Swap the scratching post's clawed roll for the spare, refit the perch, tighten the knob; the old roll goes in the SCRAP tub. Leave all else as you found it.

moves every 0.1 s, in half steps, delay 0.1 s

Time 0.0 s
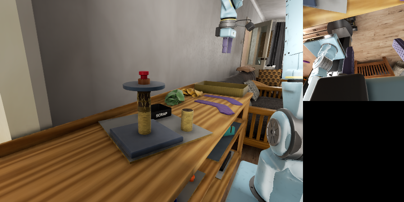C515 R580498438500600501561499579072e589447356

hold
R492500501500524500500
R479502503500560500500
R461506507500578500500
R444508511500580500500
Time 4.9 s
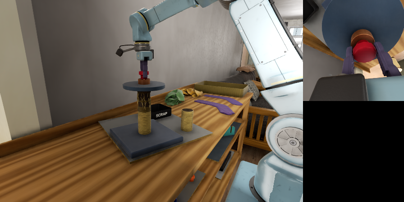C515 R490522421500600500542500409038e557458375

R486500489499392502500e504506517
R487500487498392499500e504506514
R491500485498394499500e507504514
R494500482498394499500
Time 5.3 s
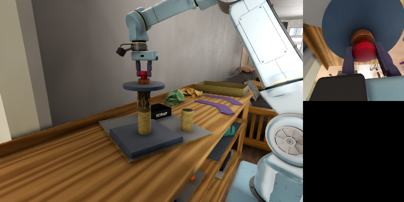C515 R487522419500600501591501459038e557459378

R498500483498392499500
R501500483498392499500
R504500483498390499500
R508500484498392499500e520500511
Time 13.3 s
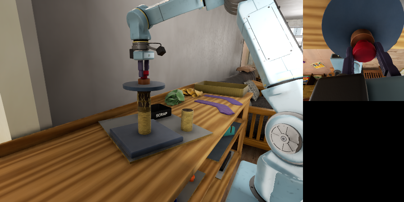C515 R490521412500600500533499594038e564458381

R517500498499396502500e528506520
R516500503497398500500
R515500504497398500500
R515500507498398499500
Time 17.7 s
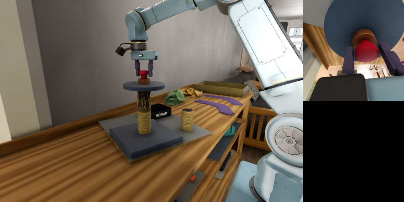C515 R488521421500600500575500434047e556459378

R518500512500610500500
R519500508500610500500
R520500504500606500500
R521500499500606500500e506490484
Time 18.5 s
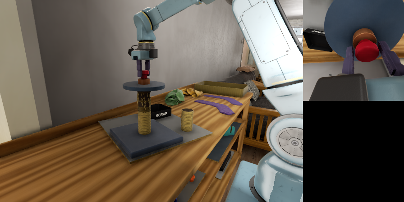C515 R495521421500600500444500417044e557456371

R497500500500480500500
R492500506500442500500
R486500507500412500500
R483500504500398500500
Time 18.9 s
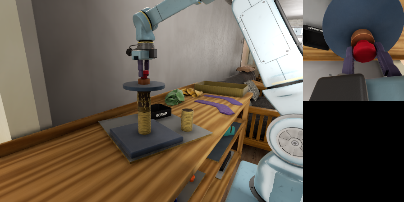C515 R493521421500600500465500406039e557456371

R483500502500394500490
R483500499499392502500e504510524
R484500494499394502500e505508522
R485500493499394502500e503506518
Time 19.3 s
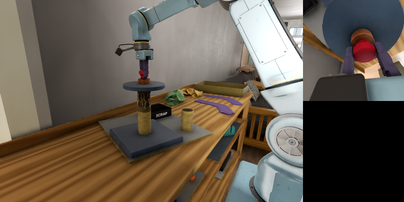C515 R489521421500600500552500414038e557458376

R486500489499394502500e506506515
R489500485500390500500e507506514
R493500484500388500500
R497500482498388499500
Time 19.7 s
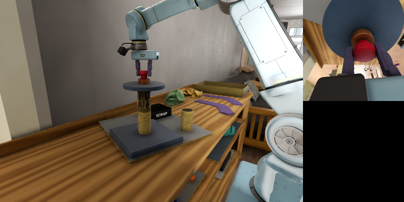C515 R487521418500600501598500479038e558459378

R501500483498388499500
R504500483498390499500
R507500485498392499500e520500511
R510500488498396499500e523500513
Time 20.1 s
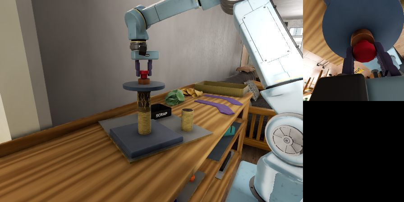C515 R488521414500600500582500558038e562459380

R513500487498392499500e522498511
R515500491500394500500e522498511
R515498494498394499500
R517498498498396499500
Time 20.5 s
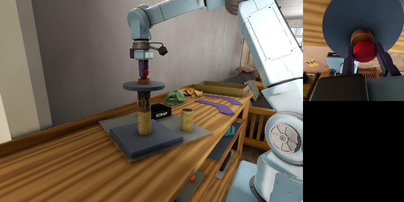C515 R491521412500600500524500597038e565458382

R517500501499398502500
R515498504499400502500
R515498507498396499500e524512525
R514498509498396499500
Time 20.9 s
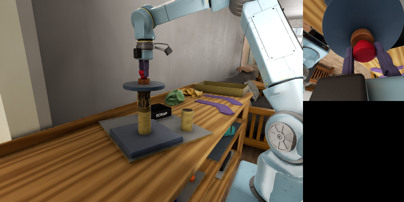C515 R494521413500600501449499586038e570458384

R511498512497398500500
R507498514497398500500e516518534
R504498514498402499500e513524541
R501496514498400499500e514540558
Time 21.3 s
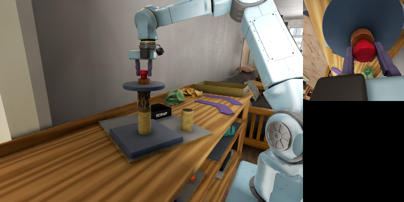C515 R497521416499600501402499519038e575463393

R499496514498400499500e513558575
R496494515498406499500e505564576
R493494512498414499500e497554557
R494492508500434500500e493532531
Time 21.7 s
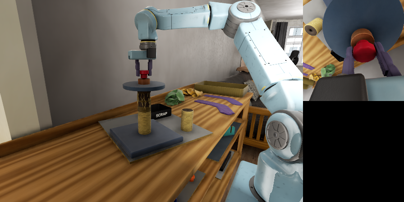C515 R496521419500600500414500449038e577476408

R495492503500462500500
R496494502500482500500
hold
hold
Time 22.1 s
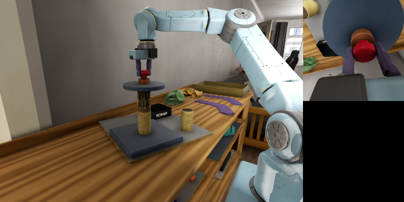C515 R496521420500600500425500434038e577477409

R500494497500506500510
R501496498500514500508
R504500495500532500500
R508502491500554500500
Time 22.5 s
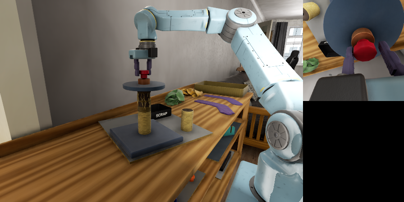C515 R496521420500600500417500444046e577476408

R509502486500576500500e504464464
R507502482498592499500e496434429
R504500480500602500500e485424408
R501500480500602500500e482442421
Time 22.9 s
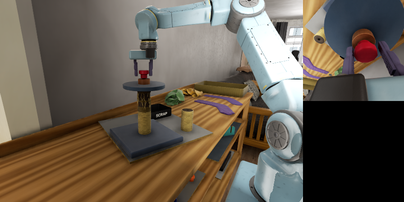C515 R497521416500600500400500506046e576465395

R497500482500602500500e485468449
R491500485500602500500e485482467
R487500484500600500500e483486473
R485500487501600498500e481490476
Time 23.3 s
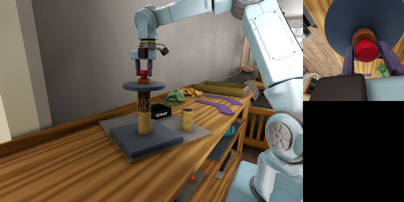C515 R496521413500600500425500566046e574460388

R483500489501602498500e477492478
R481500495500600500500e477494481
R481498498502602501500e476496485
R480500502501602498500
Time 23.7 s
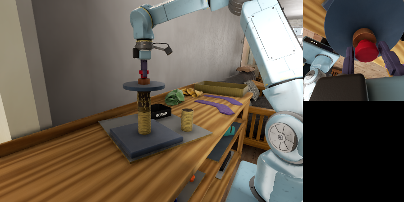C515 R492521411500600500493500600046e569458383

R481500505501602498500
R480500509500604500500
R484500513500606500500
R487500515500606500500e480506499
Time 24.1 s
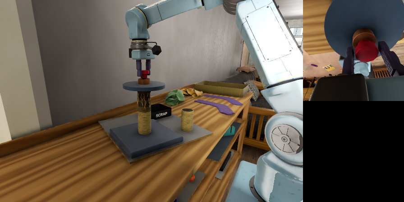C515 R488521413500600500573500569046e562458380

R489500517500608500500e482506500
R493500521501610498500e481504498
R498500522501610498500
R502500523500610500500
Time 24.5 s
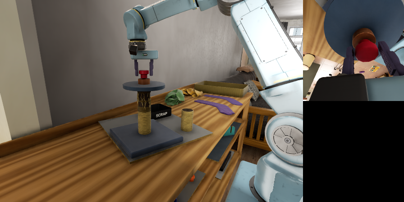C515 R486521417500600500600500493046e558459379

R506500521500610500500
R510500519500612500500
R516500516500612500500e499496492
R520500514501612498500e502494491
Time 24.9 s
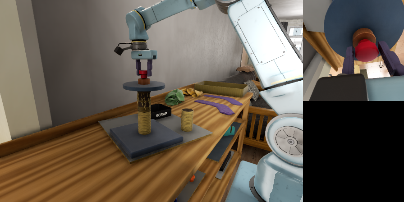C515 R488521421500600500562500421046e556459377

R520500511501608498500
R519500505500608500500
R521500499500606500500
R522500495501606498500
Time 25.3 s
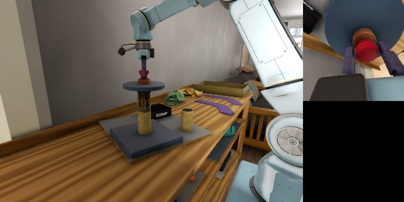C515 R493521422500600500486500401046e556457373

R516500493501596498485
R509500492502566501500
R502500494
R499500502500484500500
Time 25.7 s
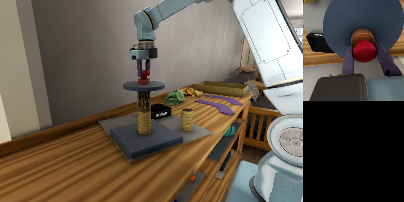C515 R495521421500600500440500420039e557455369

R493500505500446500500e502508517
R488500505500416500500e504510524
R485500506500398500490
R483500502500392500500
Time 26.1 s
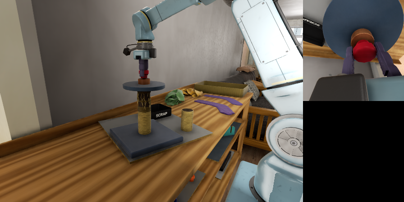C515 R492521421500600500491500400039e557457373

R483500499500392500500
R484500494499392502500
R484500492500392500500
R486500489500390500500e506506518
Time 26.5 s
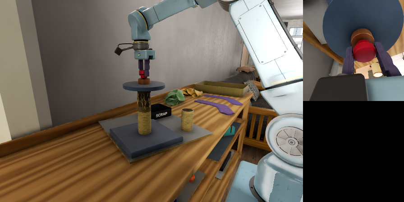C515 R489521420500600501566500425038e557458376

R489500485499390502500e510504519
R493500484497390500500e510502513
R497500482498388499500e510502510
R500500482498390499500e514502509
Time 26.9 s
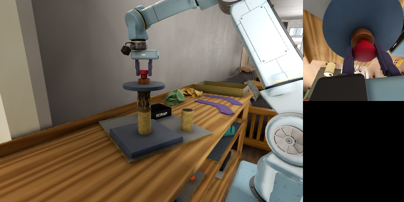C515 R487521417500600501600500499038e559459379

R504500483498392499500e516500508
R508500484498390499500
R511500486498392499500
R513500487498392499500
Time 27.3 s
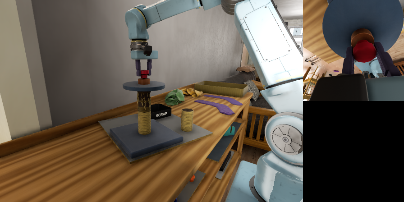C515 R488521414500600500576500565038e562458380

R515500491498394499500
R516500493498396499500e524502515
R517500498498396499500e526504519
R517500501498396499500e523506516
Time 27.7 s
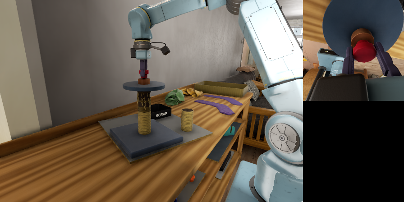C515 R492521412500600500497500600038e568458383

R516500503498398499500e522506518
R515500507498398499500e521508522
R514500509498396499500e519510524
R511498512498400499500e515514526
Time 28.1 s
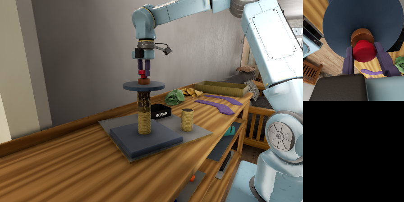C515 R495521413500600501435499576038e571459386

R508498512498400499500e515518533
R504498514498402499500e512522539
R501498514498400499500e514536553
R499496514498402499500e514554571
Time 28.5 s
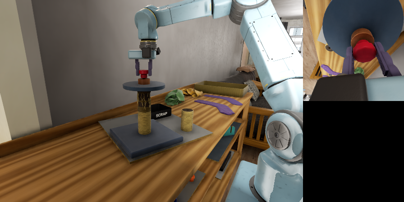C515 R497521417499600501400499501038e576465396

R496494515498404499500e506566578
R494496513498412499500e500560562
R494500511500434500500e495536535
R495500503500456500500e495512512
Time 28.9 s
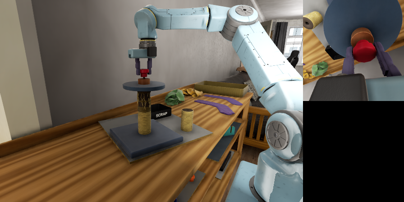C515 R496520420500600500418500442038e577476408

R497500500500480500500
R499500502500494500500
R500500500
hold
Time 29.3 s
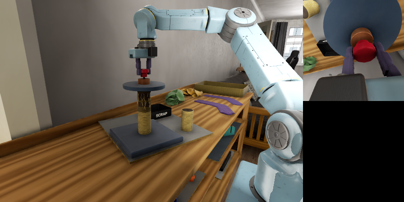C515 R496520420500600500424500435038e576477409

R500498500500502500500
R501488498500510500500
R503476500500518500500
R512466510500524500500
R524470528500526500500
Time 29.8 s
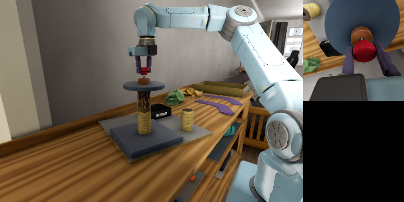C515 R496516420500600500418500442038e577474406

R542488547500528500500e530498501
R558508565500528500500e544508513
R572526580500528500500e553516518
R576538584500528500500e556520520
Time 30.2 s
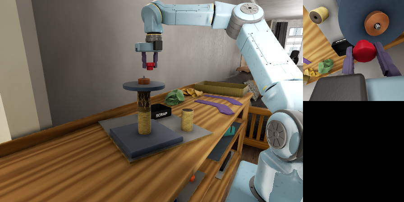C515 R504515429500600500409500458038e582474407

R575554582500528500500e555528524
R570566576500528500500e551534529
R559578567500528500500e546542530
R554592560500528500500e541548531
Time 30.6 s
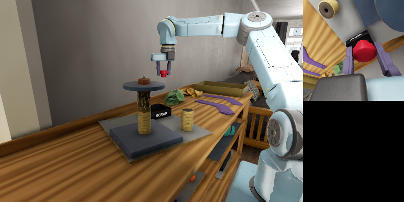C515 R520526447500600500402500479038e594480412

R546602551501526498500e539554535
R537608540500526500500e533558535
R526614532502528501500e528564536
R521618522502528501500e523566535
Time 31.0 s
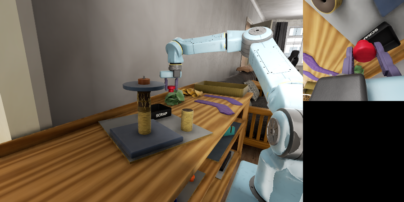C515 R531548459500600500400500499038e602492420

R516620516500528500500e517568532
R510614510500526500500e511570530
R503602505502524501500
R502582501502518501500
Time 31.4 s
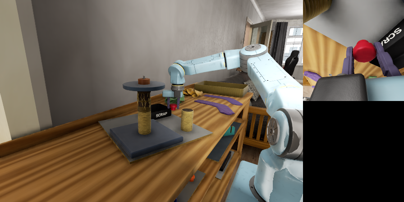C515 R534574463500600500402500521038e606507427

R500558500500510500500
R500534500
R501512498
hold
